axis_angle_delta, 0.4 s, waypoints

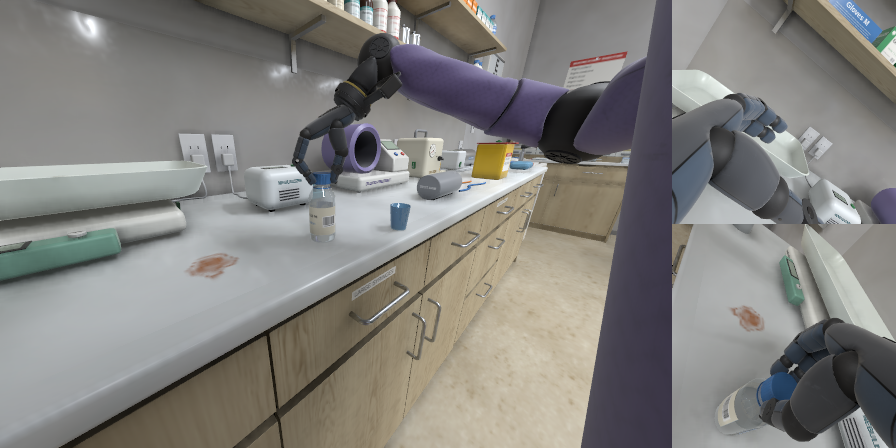R 542 -312 119, 0 0 -100, 57 82 1, 22, tips 18 20 105, 26 58 106, 7 58 106. L 472 32 269, 45 -88 -13, -89 -44 -8, 83, tips 17 11 104, 26 -92 107, 7 -92 107. Camera 235 -64 171, 69 -64 -34, -68 -74 0

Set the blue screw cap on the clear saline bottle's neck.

right position: -0.1 0.2 -1.3; rotation: 0.00 0.02 -1.00 36.8; gripper: 0.7; thumb: 0.4 3.7 -1.8; index: 0.0 -2.6 -1.3; middle: 0.0 -1.4 -0.5
left position: 0.0 0.0 0.0
